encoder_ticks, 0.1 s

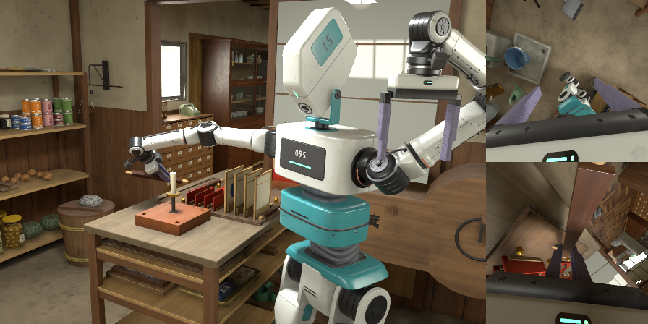R joints 94 70 -116 39 67 -101 -8, 241 -794 105, -65 -35 -67, -18 -79 59, 19. L joints 37 143 -1 104 -33 115 -111, 179 400 431, 0 0 -100, 87 -50 0, 128. Torso joints 394. Base. Camera 970 946 604, -53 -82 -22, -84 54 3
3115,2843,732,2491,2805,895,1952,19,2473,3671,2038,3232,1676,3360,781,128,394,0,0,2048

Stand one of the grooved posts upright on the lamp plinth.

3110,2792,759,2445,2808,876,2105,0,2474,3670,2037,3232,1675,3360,781,128,394,0,0,2048
